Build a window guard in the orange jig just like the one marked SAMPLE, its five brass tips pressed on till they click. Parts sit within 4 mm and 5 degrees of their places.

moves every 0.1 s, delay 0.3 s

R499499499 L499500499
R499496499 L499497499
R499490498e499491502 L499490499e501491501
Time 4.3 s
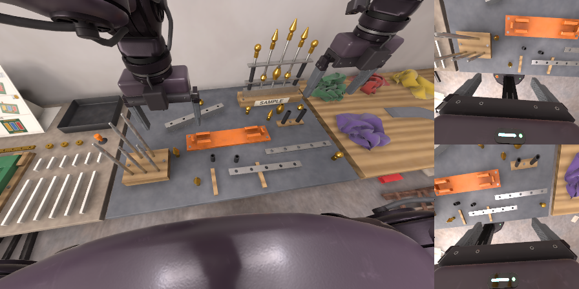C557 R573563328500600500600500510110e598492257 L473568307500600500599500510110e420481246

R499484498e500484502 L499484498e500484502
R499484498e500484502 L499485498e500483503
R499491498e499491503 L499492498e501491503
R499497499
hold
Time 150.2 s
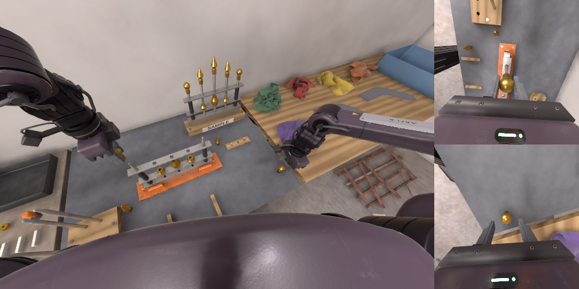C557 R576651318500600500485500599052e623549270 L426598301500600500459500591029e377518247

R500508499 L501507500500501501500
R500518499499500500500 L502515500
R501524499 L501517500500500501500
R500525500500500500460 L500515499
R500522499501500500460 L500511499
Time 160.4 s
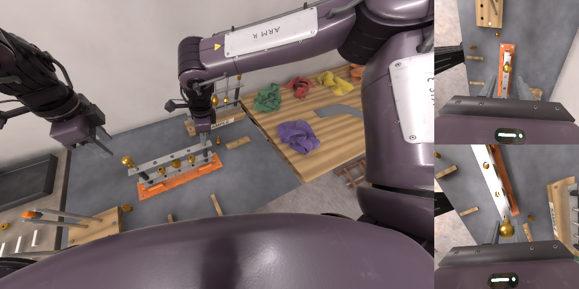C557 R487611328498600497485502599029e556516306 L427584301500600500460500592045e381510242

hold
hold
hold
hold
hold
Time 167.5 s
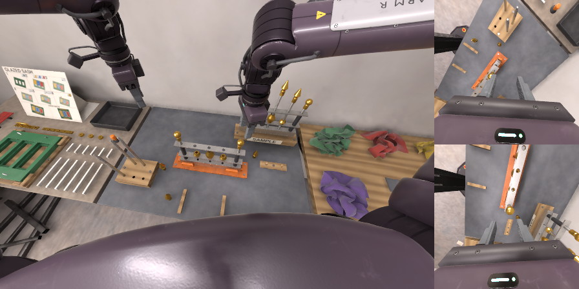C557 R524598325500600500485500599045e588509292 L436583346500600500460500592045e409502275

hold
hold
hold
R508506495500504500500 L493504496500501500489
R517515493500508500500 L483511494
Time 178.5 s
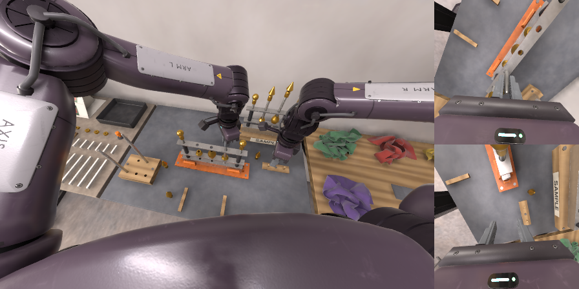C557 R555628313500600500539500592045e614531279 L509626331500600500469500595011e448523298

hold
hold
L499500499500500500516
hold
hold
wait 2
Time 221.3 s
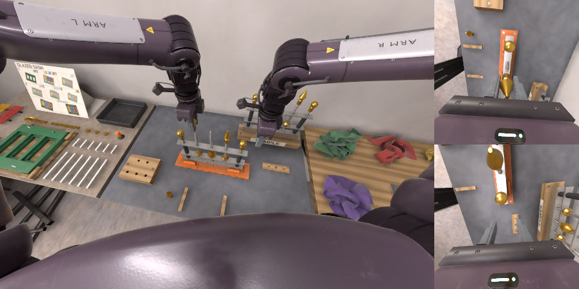C557 R539613326500600500521500598043e599519290 L478606337500600499521501598026e423514291

L499515500503500500500
L499517500502500500500
L499514500
L499511498501500500500
L500509498
L500509498
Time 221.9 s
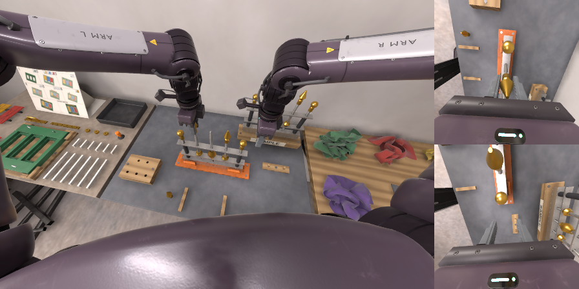C557 R539613326500600500521500598043e599519290 L478612338500600502521498598026e422517292

L499510498
L499511498
L499512498
L499512498
L498516498
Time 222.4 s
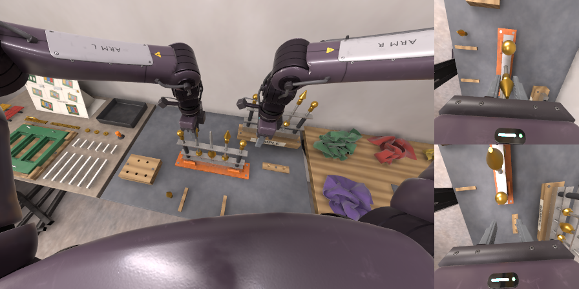C557 R539613326500600500521500598043e599519290 L478618338500600503521497598026e422520294

L498517498
hold
hold
hold
L498508497
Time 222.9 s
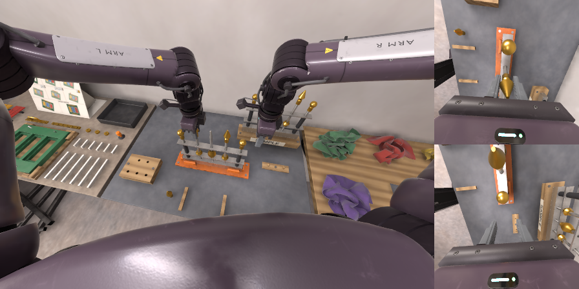C557 R539613327500600500521500598043e599519292 L478619340500600505521496598026e422522296

L497501496
L498493497
L498485496
L499480496
L499482495
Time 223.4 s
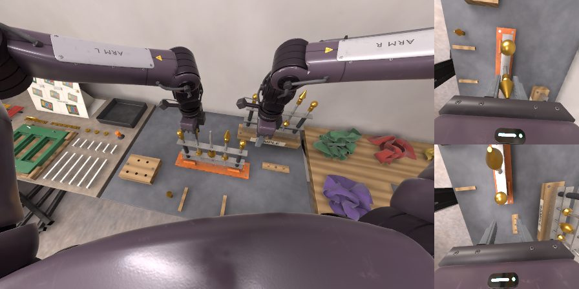C557 R539613327500600500521500598043e598519291 L478619339500600504521496598026e422521295

L499488496
hold
L499499499
hold
hold
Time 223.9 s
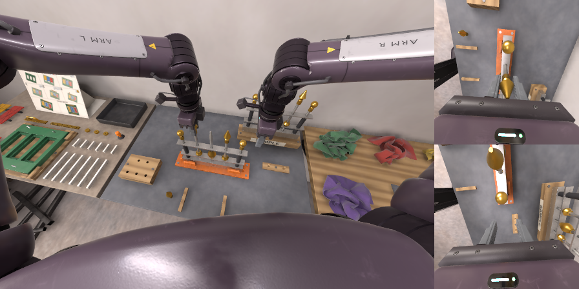C557 R539613326500600500521500598043e599519290 L478613338500600504521496598026e421518292

hold
L499504497
L499511497
L499514498
L499513498499500500517
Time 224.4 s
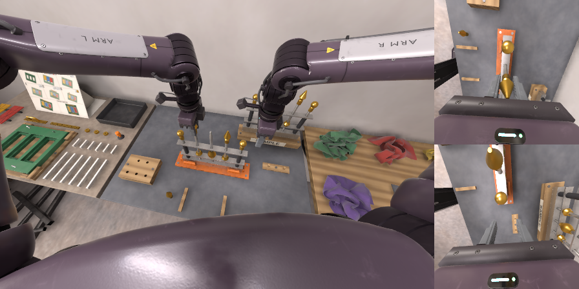C557 R539613326500600500521500598043e599519290 L478613338500600504521496598026e422518292

L499507498
hold
hold
hold
hold
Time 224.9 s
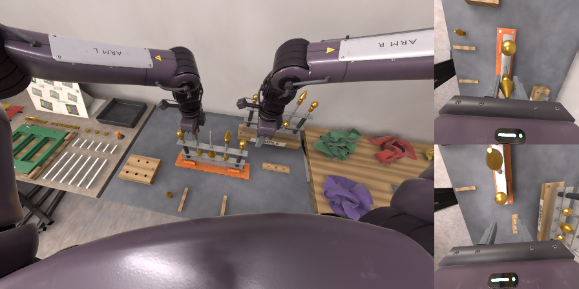C557 R539613326500600500521500598043e599519290 L478619337500600504521497598034e422521294

R499500498 L498499499
R500500492 L499490499
R502499483 L499479499500500500507
R504498474 L499467497
R505499469 L498460496
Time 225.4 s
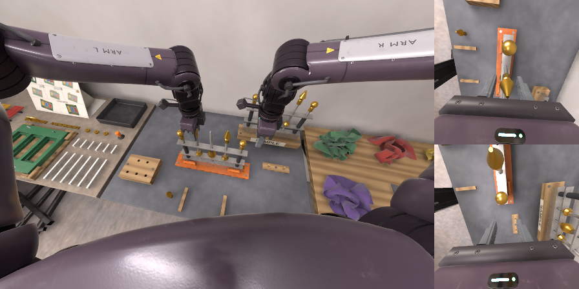C557 R539613326500600500521500598043e599519290 L478618338500600503521497598043e422521294

R504499472 L488465493
R502499480 L476478490
R500499490 L466503487499500500500
R498500497 L460524485e472508491
R498500500 L461534483499500500500
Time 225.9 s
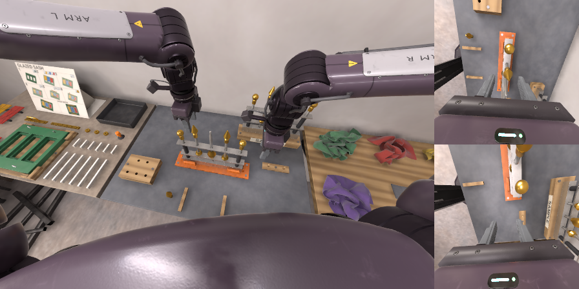C557 R541613313500600500521500598043e605521286 L475601336500600503521497598050e419513289

L464535480
L469536475
L473536471
L479536467499500500500
L483536464
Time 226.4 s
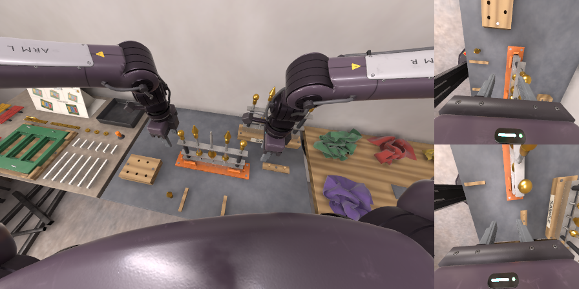C557 R541613312500600500521500598043e606521284 L455616327500600502521498598050e403517283

L488536461e480527492
L493535460e481534493
L496535459e480539491
L496536462499500500500e486538493
L497539470e492531497
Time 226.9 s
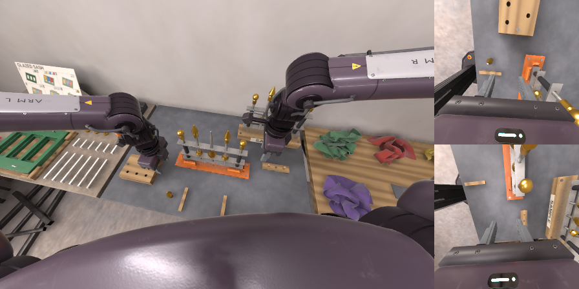C557 R541613312500600500521500598043e606521285 L445636309500600501521499598050e390529277

L499541479e497532500
Re498498501 L499534489e499528501
L499523496
L500511499
L500504498
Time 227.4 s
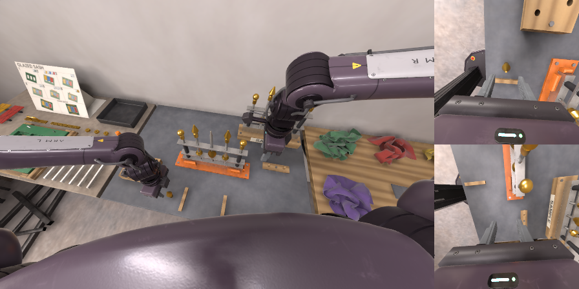C557 R541613312500600500521500598043e606521285 L444657293500600500521500598050e383548275

hold
hold
hold
hold
L501499500
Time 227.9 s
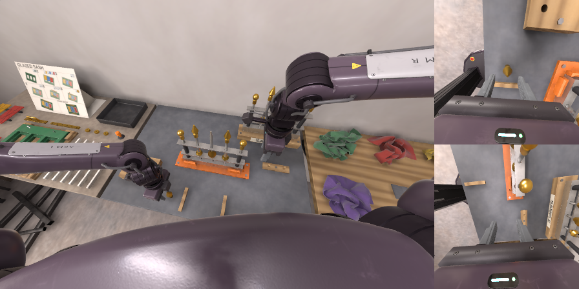C557 R541613312500600500521500598043e606520285 L443662293500600500521500598050e383553275

hold
L501499500
hold
hold
hold
L500507500
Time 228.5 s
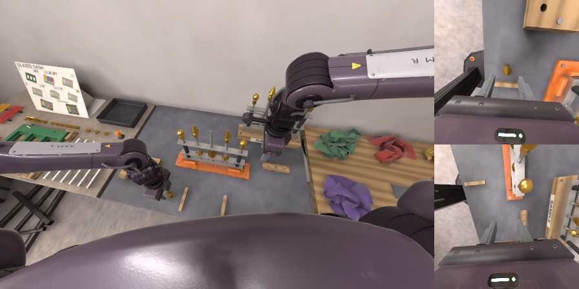C557 R541613312500600500521500598043e606520285 L444662293500600500521500598050e384553275

L499515500500499500500
L499522500
L499526500e504517503
L500526499501500500500e502520500
L500523499501500500460e503518500
L500518499500500500460
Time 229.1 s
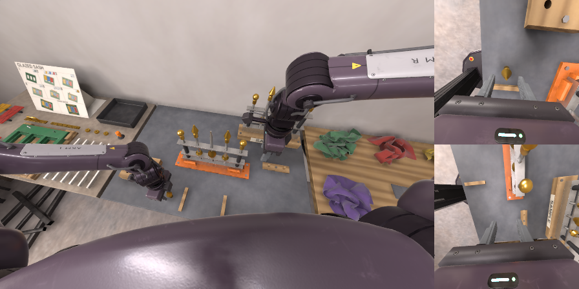C557 R541613312500600500521500598043e606520285 L444668293500600500520500598050e385556276

L500513499500500500460
L500507499
L500501499501500500460
L500499499501500500468
hold
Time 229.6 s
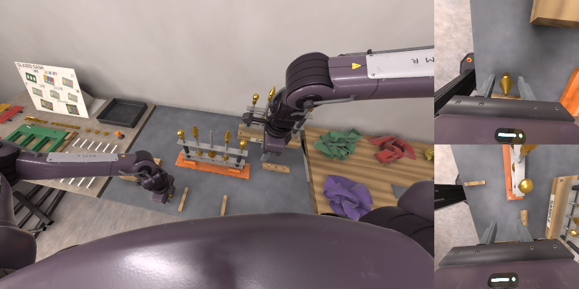C557 R541613312500600500521500598043e606520285 L444679293500600500520500598050e387564277

hold
hold
hold
L500489499
L500477499
L501465500
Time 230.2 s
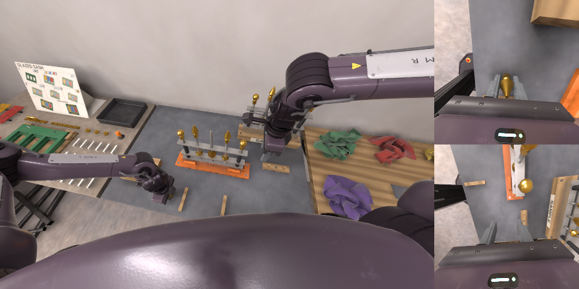C557 R541613312500600500521500598043e606520285 L443680293500600501520499598027e387565277

L502456500499500500500
L505450503
L509449506
L513450510
L517452513e511475513
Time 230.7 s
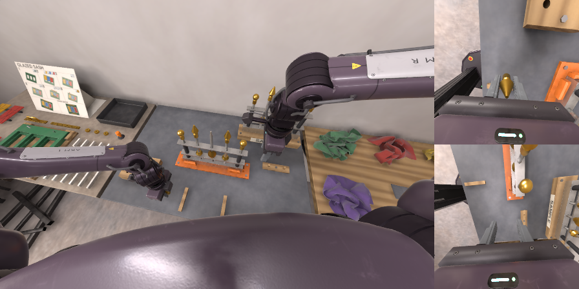C557 R541613312500600500521500598043e606520285 L444663294500600500520500598027e384558274

L521455516e518469518
L525457519e523461520
L528461522e528461520
L530465524e533464519
L532467525e534469517
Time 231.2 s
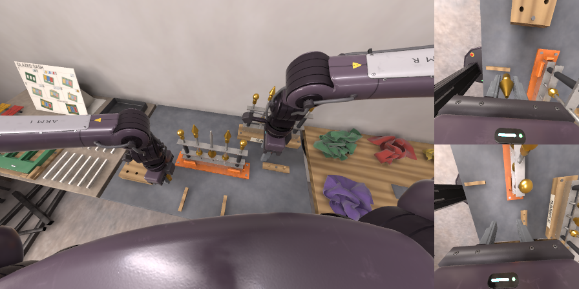C557 R541613312500600500521500598043e606520285 L453637301500600500520500598027e387543279

L533468526501501500500e534476515
L533470526e536476512
L533470526e537475509
L533469527e537480508
L532470526e539481506
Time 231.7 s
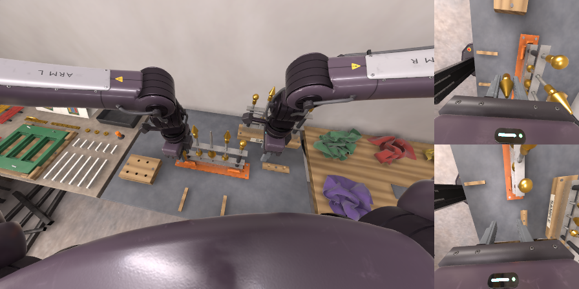C557 R541613312500600500521500598043e606520285 L470619315499600500521500598027e404525288

L531471525e541480502
L528473523e538485501
L521479517
L513485511
L505492505
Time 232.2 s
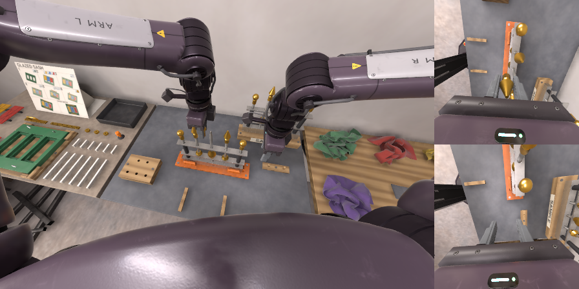C557 R541613312500600500521500598043e606520284 L489603330499600500521500598027e426512291

hold
hold
hold
L500499498
hold
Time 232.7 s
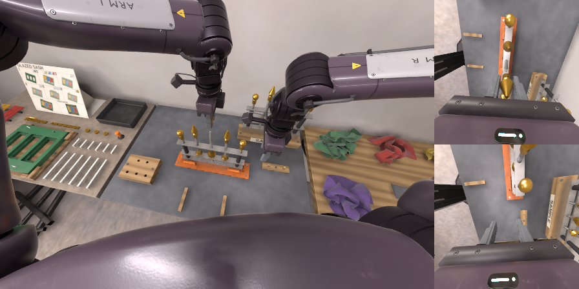C557 R541613312500600500521500598043e605520285 L494597334500600501521500598027e434510291

hold
hold
L498499497
hold
hold
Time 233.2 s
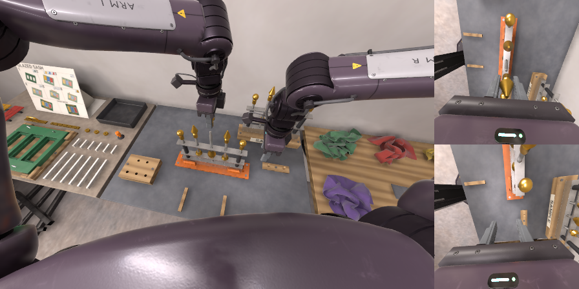C557 R541613312500600500521500598043e606520284 L494597334500600501521500598027e434510291

L499499499
hold
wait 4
L499508499
L500516499501500501500
L500518499
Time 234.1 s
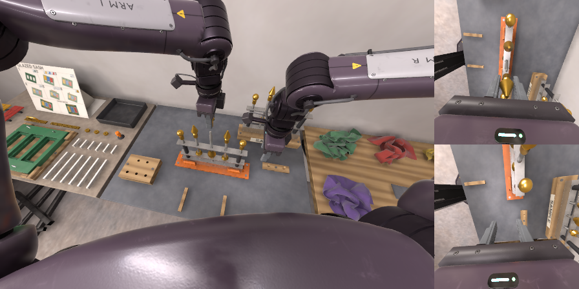C557 R541613312500600500521500598043e606520284 L494598334500600501521500598027e434510291

L499515498
L499511498
L498508498
L497510498
L496515498
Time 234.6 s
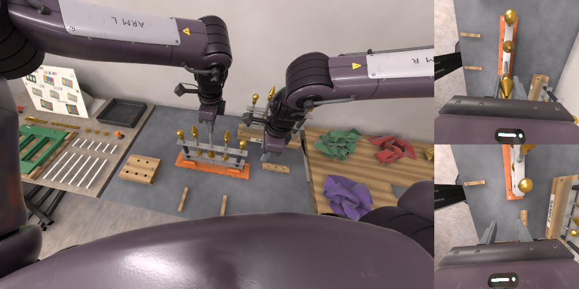C557 R541613312500600500521500598043e606520284 L494605334498600501521499598027e435513293

L497520498
L496522500
L496523499
L495527498
L496523498
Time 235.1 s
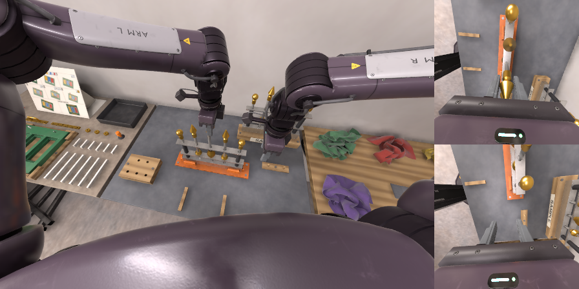C557 R541613312500600500521500598043e605521286 L494608335499600502521498598027e434515295

hold
hold
hold
hold
L497512498
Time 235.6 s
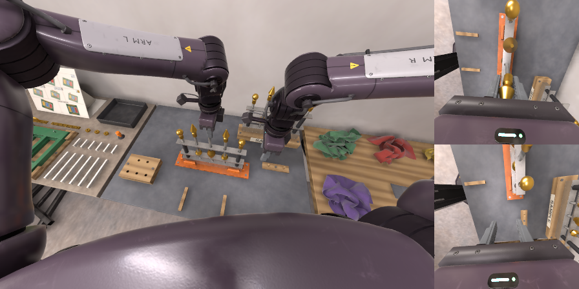C557 R541613313500600500521500598043e605521286 L494612335499600502521498598027e435518296

hold
L497514498
L497516498
hold
hold
L497508498
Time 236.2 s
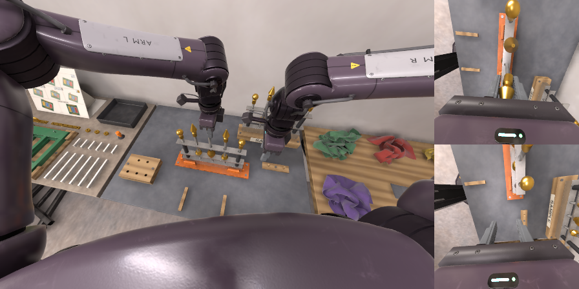C557 R541613313500600500521500598043e605521286 L494613336499600502521498598027e435518297

L497501498
L497494499
L497487498
L498482497
L499483496
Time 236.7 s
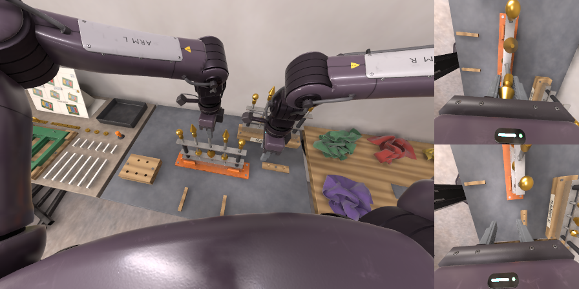C557 R541613312500600500521500598043e605520285 L494613335499600501521499598026e434518295

L499490497
hold
hold
hold
hold
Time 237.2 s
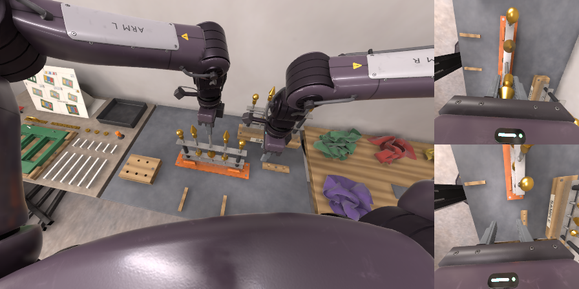C557 R541613312500600500521500598043e606520285 L494606334499600501521499598026e434514294

hold
hold
L498498498
hold
hold
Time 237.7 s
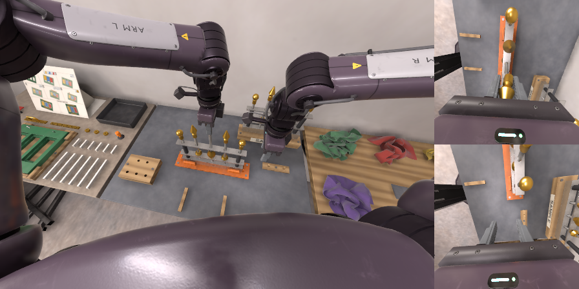C557 R541613312500600500521500598043e606520284 L494607334499600501521499598026e434514293

hold
hold
L499504498
L499508498
L499510498
L499509499500500500517
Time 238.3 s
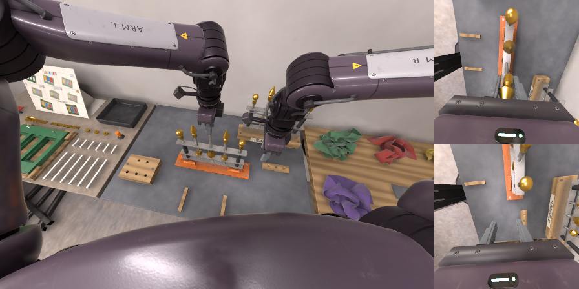C557 R541613312500600500521500598043e606520284 L493607334499600501521499598026e434514293

L499505499
hold
L498500498
hold
hold
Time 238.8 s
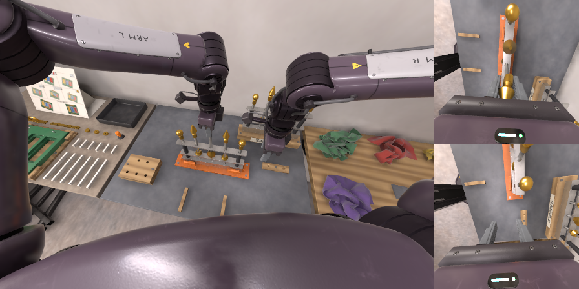C557 R541613312500600500521500598043e606520284 L493611334498600501521499598026e434516295

hold
L500500498
L500500497500500500460
L500499498500500500460
L500499498500500499460
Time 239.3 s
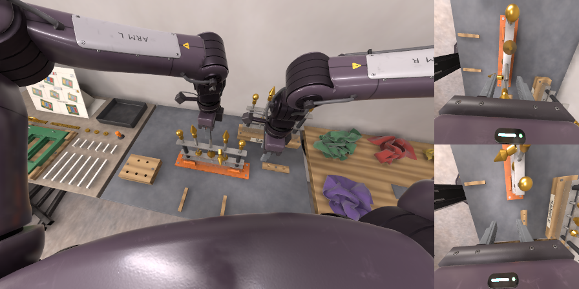C557 R541613312500600500521500598043e606520284 L493611334498600501521499598043e434516295

hold
L498500499500500500468
L498499499
hold
hold
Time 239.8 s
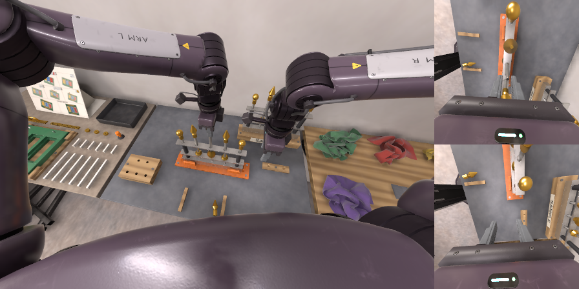C557 R541613312500600500521500598043e606520285 L494611334499600501521499598011e434517295

hold
hold
hold
hold
L499499498501500500531
